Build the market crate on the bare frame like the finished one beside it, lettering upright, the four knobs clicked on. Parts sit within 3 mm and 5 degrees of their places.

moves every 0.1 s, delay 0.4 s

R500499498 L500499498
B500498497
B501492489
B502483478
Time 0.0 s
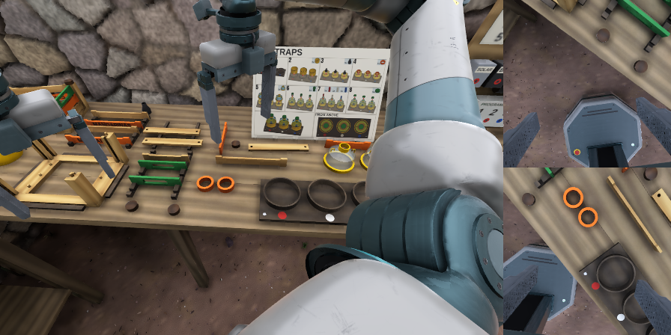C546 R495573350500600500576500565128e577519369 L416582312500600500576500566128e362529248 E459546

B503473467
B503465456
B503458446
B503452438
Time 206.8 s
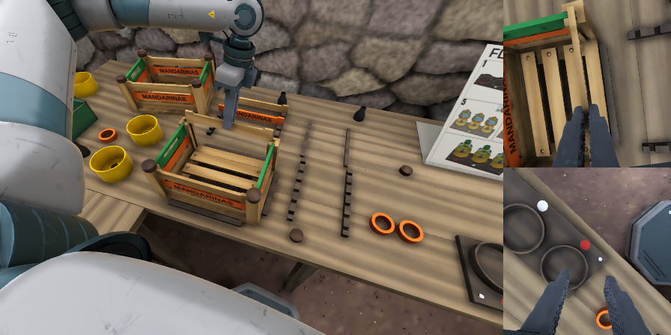C553 R634590264500600500404500471046e660546187 L483606364481598488530517594007e412533360 E524553

L498507498508500497500
L498505498
hold
hold
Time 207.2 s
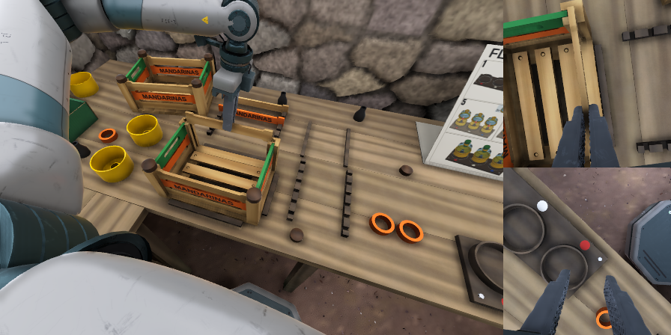C553 R634590264500600500404500471046e660547187 L483607364485599499531506595007e408533359 E524553

hold
L499507499
L499516499e502507502
L499528499e503511503
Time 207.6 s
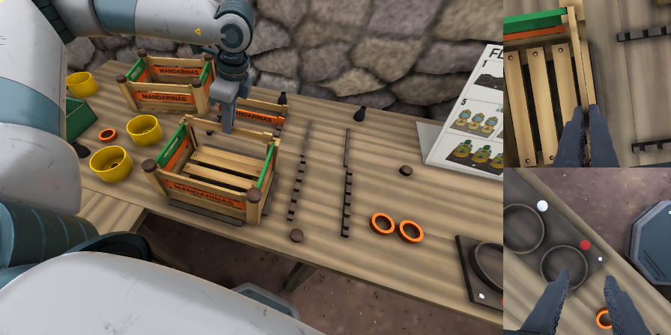C553 R634590264500600500404500471046e660546187 L483609363486599504531500595007e407534359 E524553

L499535500
L499540500
L499541500
L499538499
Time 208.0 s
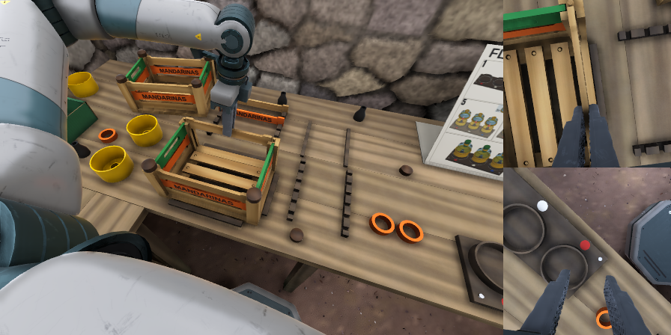C553 R634590264500600500404500471046e660546187 L483613363486599504531500595007e408536359 E524553

L500532499
L499524499
L499516499501500499511
hold
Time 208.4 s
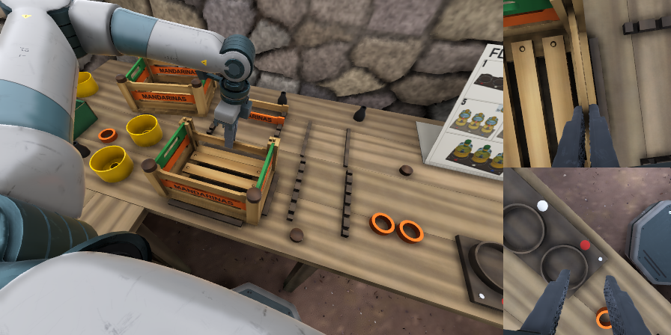C553 R634590264500600500404500471046e660546187 L483627363486599504531501595007e409543361 E524553

L499503499
L499500500500500500500
hold
hold
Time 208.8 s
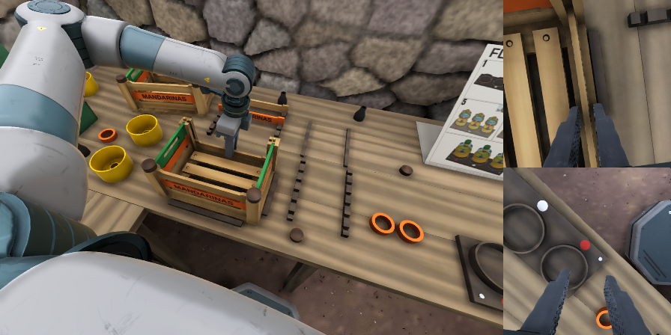C553 R634590264500600500404500471046e660546187 L483634363487599504531500595018e409547361 E524553

hold
hold
L499499499
hold
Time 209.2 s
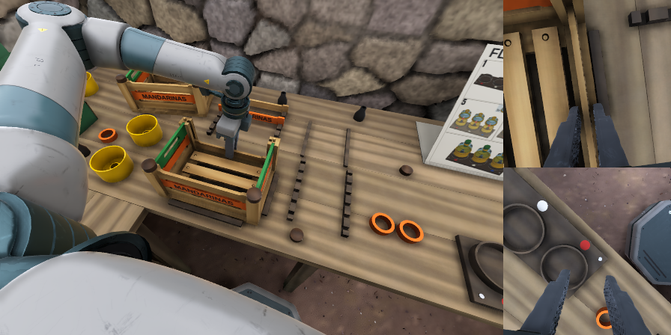C553 R634590264500600500404500471046e660546187 L483634364487599504531500595018e409547361 E524553

L499495499
L499487499
L501474505e500483499
L505462517
L511459534
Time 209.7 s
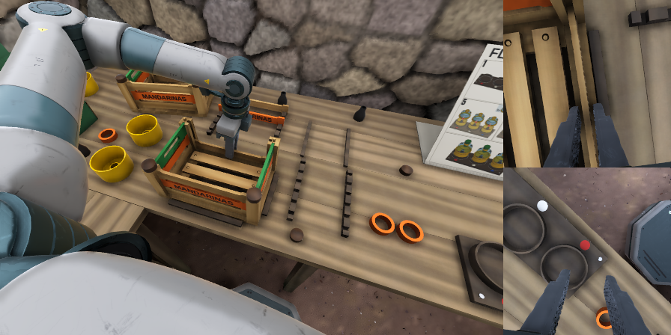C553 R634590264500600500404500471046e660546187 L483634363487599504531500595018e409547361 E524553

L517466551
L520477564500500500508
L522486571
L522491572e541498511
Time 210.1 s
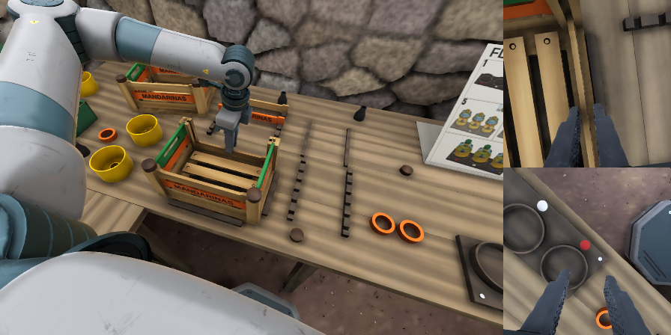C553 R634589264500600500404500471046e661546188 L484625367487599505531500595018e410540361 E524553

L522496571
L520503564
L516514551
L511520535
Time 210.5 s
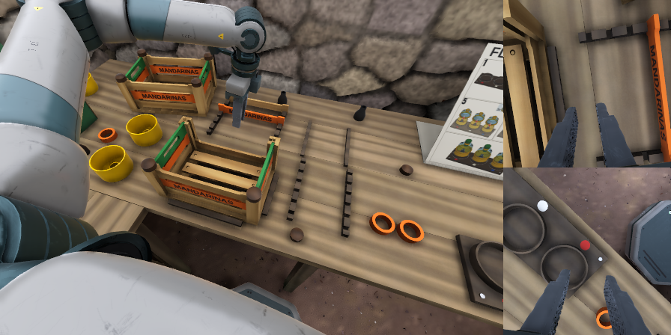C553 R634589264500600500404500471046e660546187 L491617388487599503531501595026e420538364 E524553

L505521519
L501517508
hold
hold
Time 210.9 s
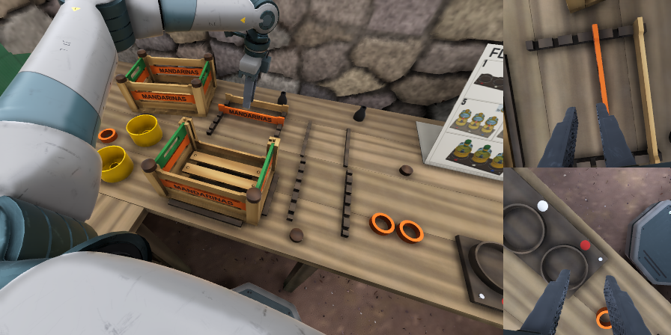C554 R634590264500600500404500471046e660546187 L498619408487599503531501595026e433542366 E524553

hold
hold
L498510499
L498520499
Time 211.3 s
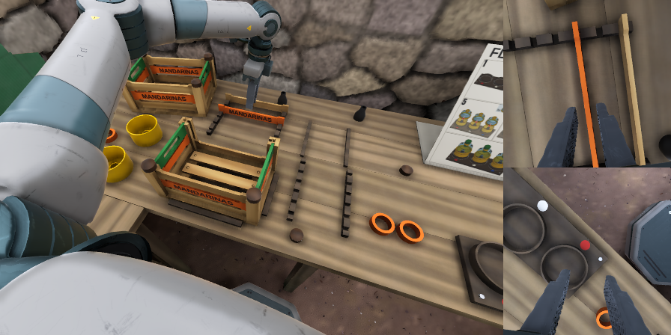C554 R634590264500600500404500471046e660546187 L499624412487599504531500595026e435544367 E524553

L498530499
L499532499
L499527499
L499519499
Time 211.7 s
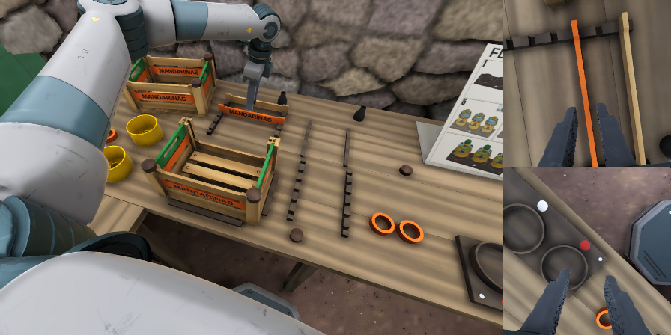C553 R634590264500600500404500471046e660546187 L499627411487599504531500595026e434546367 E524553

L498510500
hold
hold
L499499499500500500474
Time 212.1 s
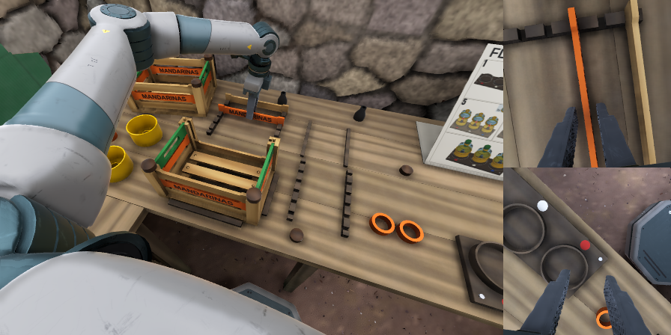C554 R634590264500600500404500471046e660546187 L499637411487599504531500595026e435551367 E524553

hold
hold
hold
hold
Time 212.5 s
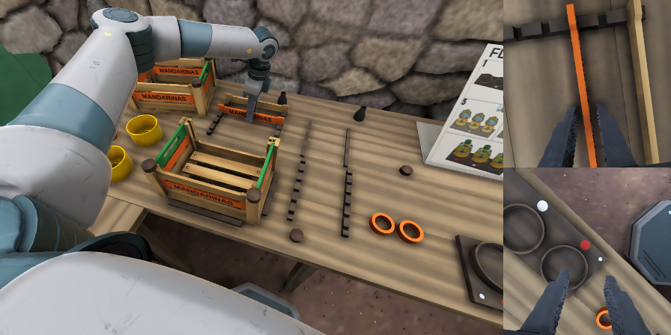C554 R634590264500600500404500471046e660546187 L499638411487599504531500595024e435551367 E524553

hold
L499490500
L498480498
L496463492499500500500
L493451482498500501500e491473498
L488445465496500502500e481468495
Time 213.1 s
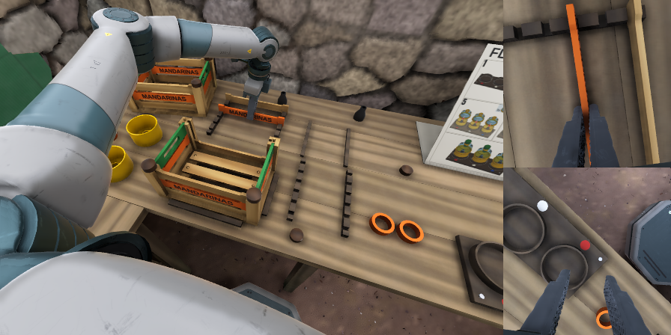C554 R634590264500600500404500471046e660546187 L499637411486599504531500595007e435551367 E524553

L482445448494500502500e474467493
L477449435493500503500
L475452429492500503500
L474455426492500504500
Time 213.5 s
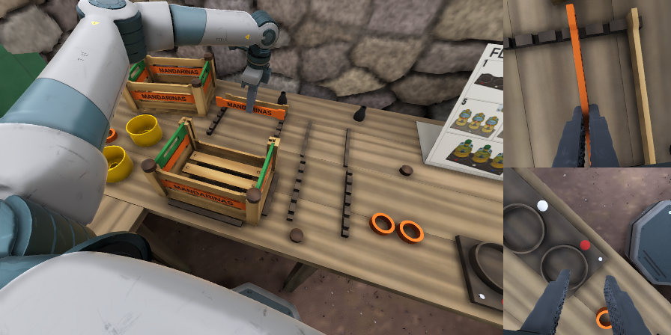C554 R634590264500600500404500471046e660546187 L497623406486599503531501595007e431543366 E524553

L475459427492499503500
L477473434493499503500
L481488444494499502500e483493493
L486504463495500502500
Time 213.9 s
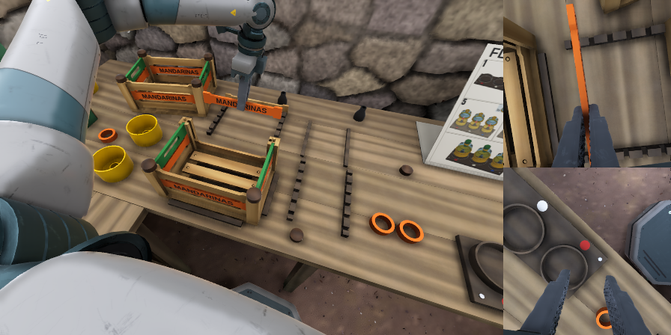C553 R634590264500600500404500471046e660546187 L491609387484599497531508595007e422535364 E524553

L493511480
L497511493
hold
hold
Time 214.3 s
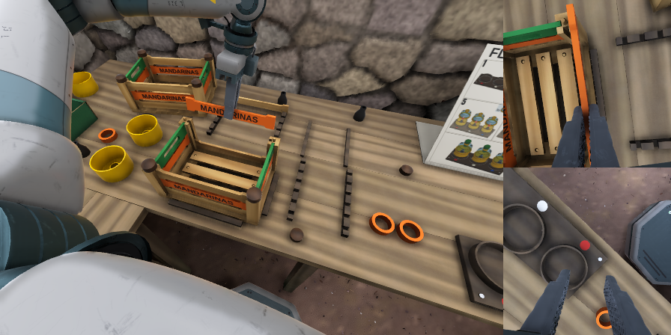C553 R634589264500600500404500471046e661546188 L483600365480598490530515594007e412530360 E524553

hold
hold
hold
L499505500
